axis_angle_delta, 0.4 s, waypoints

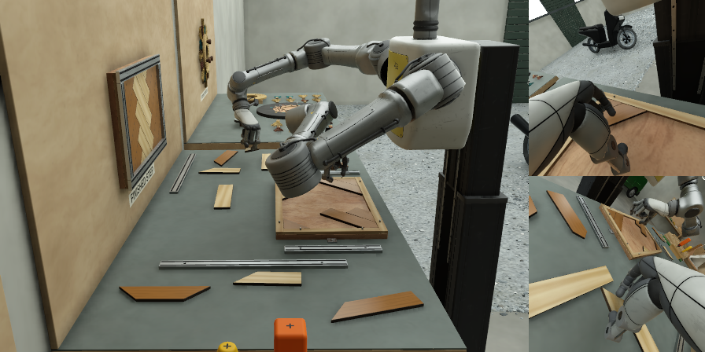R 556 -430 64, 11 7 -99, -52 86 0, 15, tips 16 28 122, 18 71 124, 7 47 69, -11 46 61. L 270 -60 71, -18 11 -98, 62 78 -2, 33, tips 14 -17 124, 17 -85 125, 7 -47 80, -11 -43 72. Base. Camera 465 1402 579, 2 -95 -32, -100 -1 -2

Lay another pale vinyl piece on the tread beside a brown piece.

right position: -6.4 8.8 0.8; rotation: 0.03 0.09 1.00 9.2; gripper: 0.0; thumb: 0.0 0.9 -0.2; index: 0.1 -0.8 -0.3; middle: 0.0 0.0 -0.1; ring: 0.0 0.0 -0.1
left position: 4.1 10.5 -0.1; rotation: 0.10 0.01 1.00 7.4; gripper: 3.3; thumb: 0.0 0.0 0.0; index: 0.0 0.1 0.0; middle: 0.0 0.0 0.0; ring: 0.0 0.0 -0.1
base: 0.0 0.0 0.0
